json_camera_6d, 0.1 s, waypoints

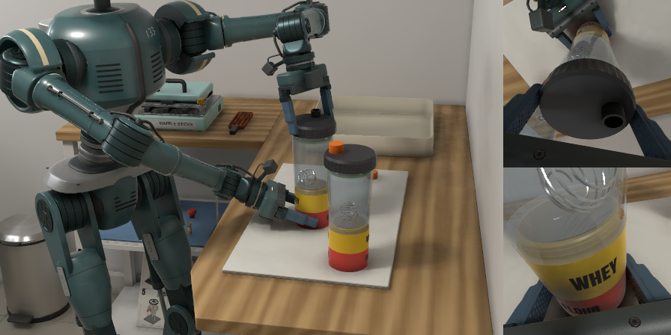R 138 106 1771, 94 34 8, -5 37 -93, 77. L 132 -98 1691, 21 96 18, 76 -27 59, 101. Base. Camera 799, -3 -93 -38
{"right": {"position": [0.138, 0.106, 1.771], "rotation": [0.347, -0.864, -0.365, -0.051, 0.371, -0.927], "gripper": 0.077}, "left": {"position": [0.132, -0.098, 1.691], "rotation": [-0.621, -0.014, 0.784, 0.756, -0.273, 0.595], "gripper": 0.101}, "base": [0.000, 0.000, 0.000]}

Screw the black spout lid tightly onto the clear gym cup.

{"right": {"position": [0.138, 0.106, 1.771], "rotation": [0.352, -0.863, -0.363, -0.039, 0.374, -0.927], "gripper": 0.073}, "left": {"position": [0.132, -0.098, 1.690], "rotation": [-0.632, -0.021, 0.775, 0.748, -0.277, 0.603], "gripper": 0.110}, "base": [0.000, 0.000, 0.000]}
